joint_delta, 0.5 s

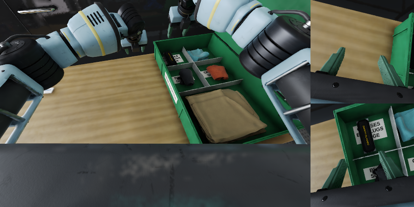R joints 115 6 -77 38 -107 77 19, 745 -105 238, 41 9 -91, 22 -98 1, 66. L joints 109 14 -85 65 -125 78 67, 708 106 174, 53 12 -84, 23 -97 0, 69. Torso joints 441. Base. Head 0 58. Camera 163 -1 518, 53 0 -85, 0 -100 0

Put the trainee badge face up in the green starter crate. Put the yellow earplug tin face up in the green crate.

R500501500502500501502500 L500501500502500500501500 B475589494
